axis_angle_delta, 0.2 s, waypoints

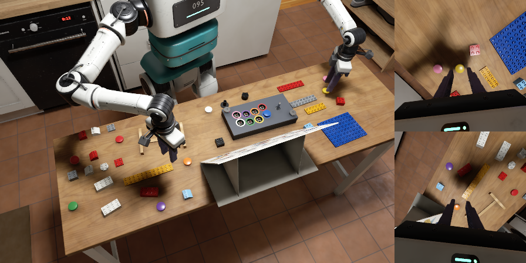R 459 -341 154, 0 0 -100, -98 -19 0, 34. L 515 459 52, 0 0 -100, 74 -67 0, 43. Base. Camera 928 -543 1046, -46 31 -83, 57 82 -1

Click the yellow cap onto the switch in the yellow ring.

right position: 0.0 0.0 0.0; rotation: 0.02 0.28 0.96 0.1
left position: 0.1 0.1 -0.1; rotation: 0.77 -0.62 0.15 0.4
base: 0.0 0.0 0.0
